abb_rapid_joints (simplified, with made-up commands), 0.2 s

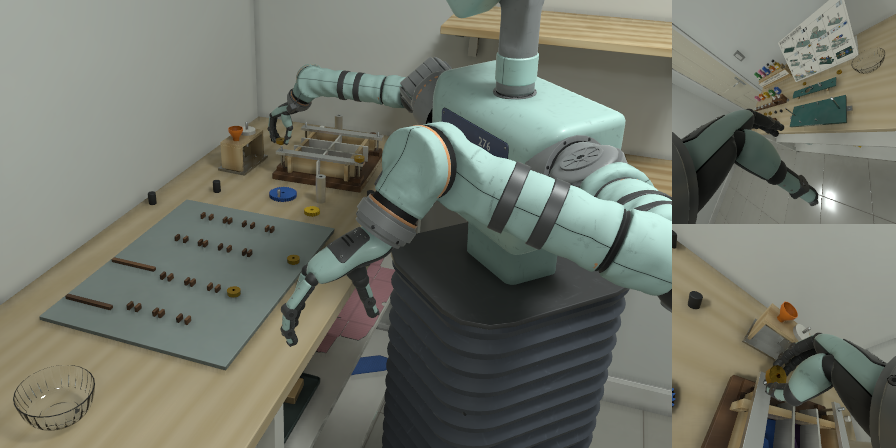R joints -39 57 49 77 76 -64 38, 123 -798 106, 1 2 -100, 44 -90 -1, 19, tips 13 23 104, 21 55 105, 5 54 105. L joints 70 87 -42 113 108 -94 74, 484 315 361, 0 0 -100, -100 0 0, 81, tips 13 10 103, 18 -89 104, 3 -90 105. Torso joints 295. Base. Camera 754 893 828, -37 -79 -48, -91 42 2
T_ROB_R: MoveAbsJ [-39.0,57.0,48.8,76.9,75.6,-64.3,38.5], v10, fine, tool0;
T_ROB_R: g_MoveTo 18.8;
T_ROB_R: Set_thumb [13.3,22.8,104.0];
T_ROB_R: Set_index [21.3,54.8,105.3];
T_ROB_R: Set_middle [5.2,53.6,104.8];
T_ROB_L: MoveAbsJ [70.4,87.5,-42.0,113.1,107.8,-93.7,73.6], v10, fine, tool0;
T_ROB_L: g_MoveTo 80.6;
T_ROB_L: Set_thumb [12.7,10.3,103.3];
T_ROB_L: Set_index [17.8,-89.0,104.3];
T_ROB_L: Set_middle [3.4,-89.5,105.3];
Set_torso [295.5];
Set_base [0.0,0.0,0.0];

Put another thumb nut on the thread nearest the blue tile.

T_ROB_R: MoveAbsJ [-38.9,56.7,48.9,76.5,76.0,-63.8,37.7], v20, fine, tool0;
T_ROB_R: g_MoveTo 4.3;
T_ROB_R: Set_thumb [17.0,47.7,94.5];
T_ROB_R: Set_index [17.8,39.6,99.8];
T_ROB_R: Set_middle [4.9,43.9,100.6];
Set_base [-0.1,-0.1,0.0];
